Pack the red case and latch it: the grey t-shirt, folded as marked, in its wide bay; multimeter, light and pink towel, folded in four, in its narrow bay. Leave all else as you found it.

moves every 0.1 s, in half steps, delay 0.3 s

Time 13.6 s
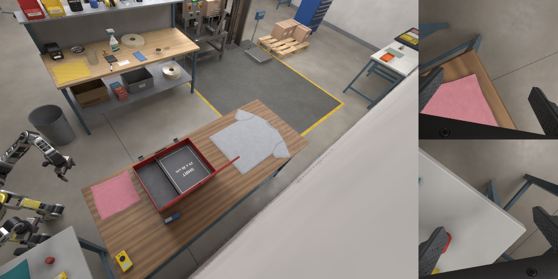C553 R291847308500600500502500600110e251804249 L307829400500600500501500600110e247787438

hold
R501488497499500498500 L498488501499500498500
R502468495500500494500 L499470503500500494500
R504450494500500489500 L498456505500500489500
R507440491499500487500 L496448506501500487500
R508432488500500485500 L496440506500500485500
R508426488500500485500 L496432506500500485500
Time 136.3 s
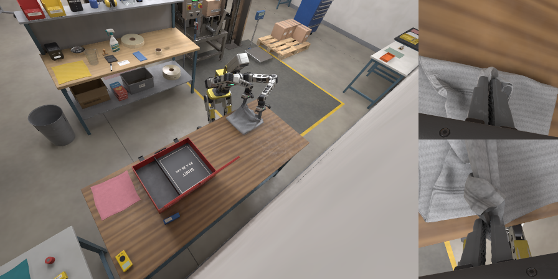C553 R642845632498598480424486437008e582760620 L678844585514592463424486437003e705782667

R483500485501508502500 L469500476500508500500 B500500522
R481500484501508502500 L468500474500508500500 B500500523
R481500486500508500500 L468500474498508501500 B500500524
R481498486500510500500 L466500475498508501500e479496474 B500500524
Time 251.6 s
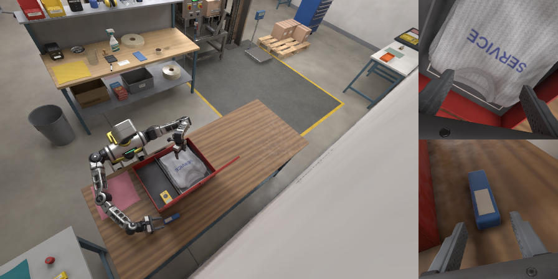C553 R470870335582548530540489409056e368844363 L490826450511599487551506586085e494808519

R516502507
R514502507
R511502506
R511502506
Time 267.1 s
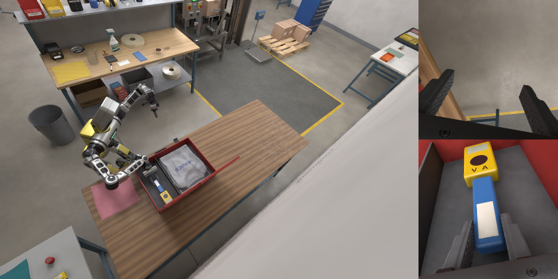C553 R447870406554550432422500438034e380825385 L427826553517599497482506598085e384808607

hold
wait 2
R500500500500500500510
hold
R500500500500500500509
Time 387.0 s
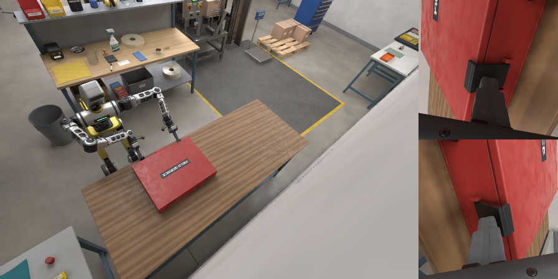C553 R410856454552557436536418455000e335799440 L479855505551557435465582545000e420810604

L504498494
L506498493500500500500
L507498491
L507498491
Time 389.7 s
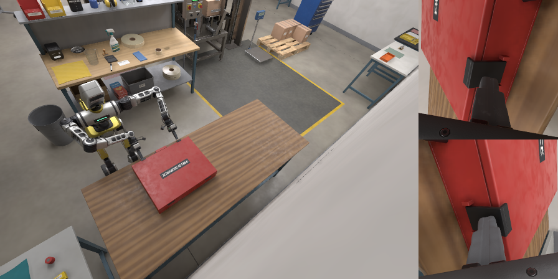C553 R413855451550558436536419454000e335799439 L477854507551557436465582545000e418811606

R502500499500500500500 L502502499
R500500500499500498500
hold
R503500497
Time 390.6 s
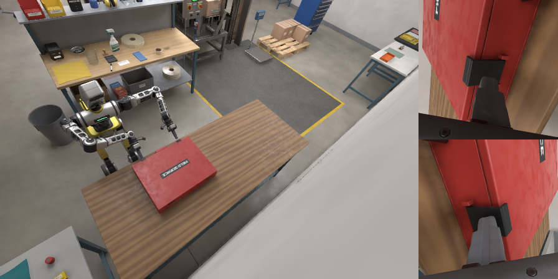C553 R413855451551558436536419454000e335799439 L477854508552556435465583544000e417811607

R476476520503500501500 L484478513503500503500
R476476516503500503500 L483478511503500503500
R477474513501500504510 L483478511503500503510
R477470512503500501508 L481476507504500505508
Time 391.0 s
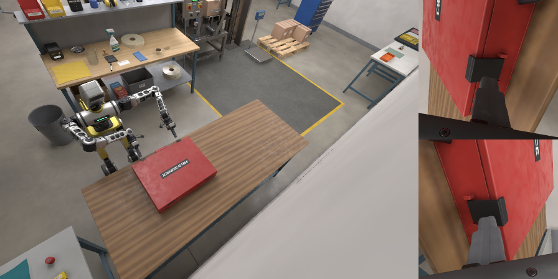C553 R409851454551558436536418455000e335797439 L474850510551559437464581546000e415812609

R476470510503500503512 L481474507506500504513
R473470509504500505500 L481470506506502504500
R473468507506500504537 L479468506506500504525
R471466503507500506500 L478466505507500506500
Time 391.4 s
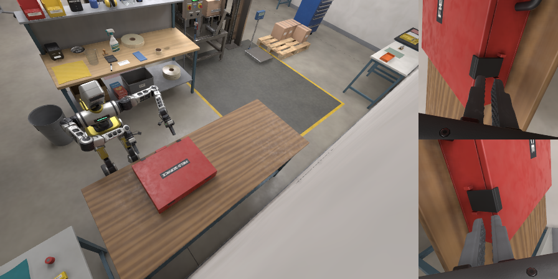C553 R404845457550560438537420453006e333793438 L470845512549562439461579548007e413812611

R470464499507500508530 L477464503509500507530
R468462500509500507500 L475462502509500507500
R467460498509500507536 L475460502509500507535
R467460494510502509500 L475458502509500507500
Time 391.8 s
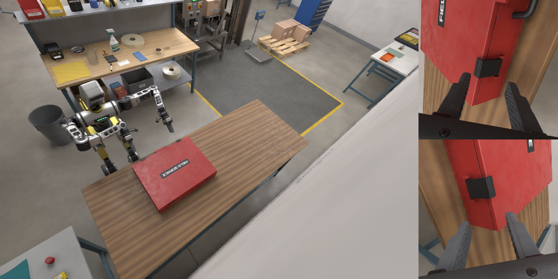C553 R398838459548564440540423450045e329789435 L466839513547566441459575552045e412812611

R469462493510500509500 L477460501509500507500
R481476495 L485476500
R493492499503500501500 L496492500
R500500500
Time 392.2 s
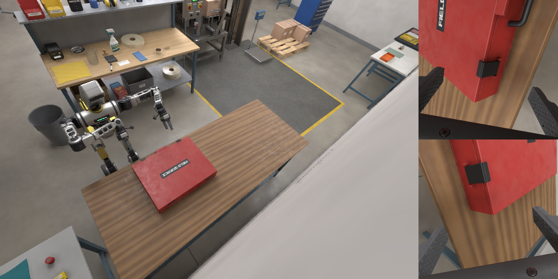C553 R390828458543572446545431444110e323784431 L460829514543573447455568557109e415811609

hold
hold
hold
L502500499501500502500
hold
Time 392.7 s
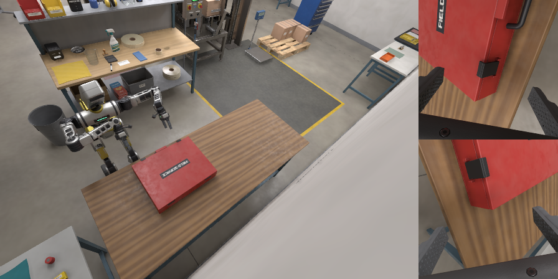C553 R388827457542574447546432443110e320783430 L458827514542574448454567558109e417810608

hold
L500502500
hold
hold
hold
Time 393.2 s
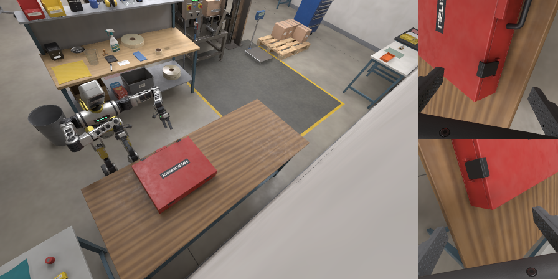C553 R388827457542574447546432443110e320783430 L459827514541575448454566559109e417810607

hold
hold
hold
hold
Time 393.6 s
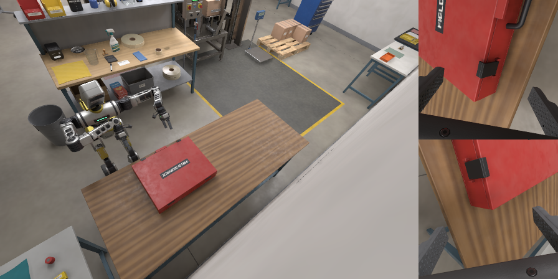C553 R388827457542574447546432443110e320783430 L459827514541575448454566559109e417810607

hold
hold
hold
hold
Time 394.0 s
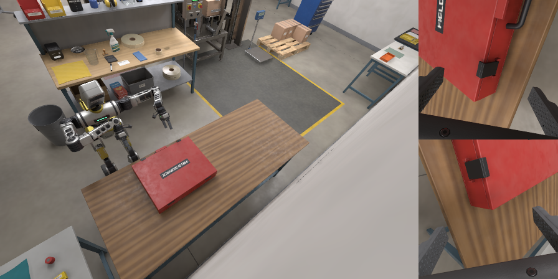C553 R388827457542574447546432443110e320783430 L459827514541575448454566559109e417810607

done
